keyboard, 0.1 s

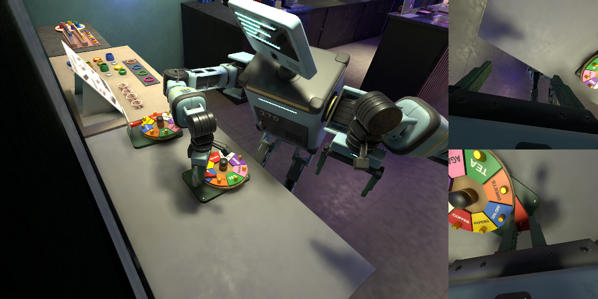R -46 630 600, 0 100 0, -14 0 -99, 23. L 330 475 442, 0 100 0, -80 0 60, 110. Base. Camera 740, 3 65 76, 100 -5 0

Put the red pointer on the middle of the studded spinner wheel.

R> a3 r1 w4 q4 x11
